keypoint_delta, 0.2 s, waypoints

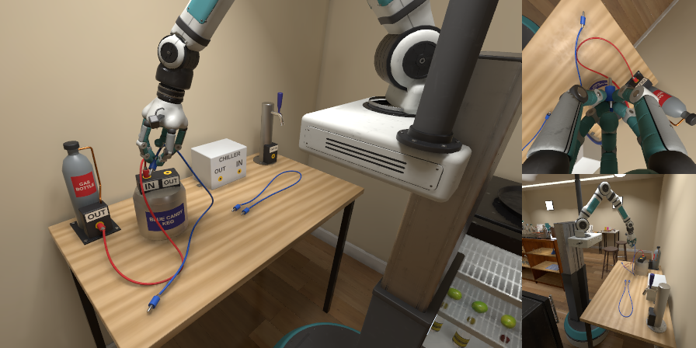R -247 296 658, -28 96 -7, -59 -12 80, 20, tips 0 -20 147, 20 -5 146, 9 9 145, 13 -17 93, -7 -2 144. Base. Camera 606, 2 45 89, 100 -5 0

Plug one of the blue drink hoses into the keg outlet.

R489501510489500546503497517t500499500i497501499m491494494r500500501l513505490 B500500500
